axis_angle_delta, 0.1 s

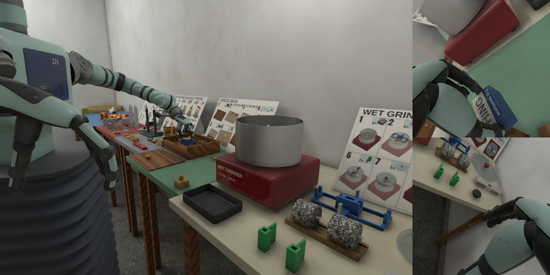R 310 -428 261, 0 0 -100, 100 0 0, 81, tips 13 -10 103, 18 89 104, 3 90 105. L 455 330 110, 9 -7 -99, -79 60 -12, 29, tips 13 -11 104, 12 -68 105, 5 -37 53. Base. Camera 445 -671 364, 10 97 -24, 99 -10 -2

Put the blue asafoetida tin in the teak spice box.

right position: 0.0 0.0 0.0; rotation: -0.26 -0.97 -0.01 0.1
left position: 0.4 3.0 0.0; rotation: 0.00 0.01 -1.00 9.0; gripper: 1.4; thumb: 0.1 -1.7 -0.3; index: 0.1 1.8 -0.3; middle: 0.0 0.0 0.0
base: 0.0 0.0 0.0
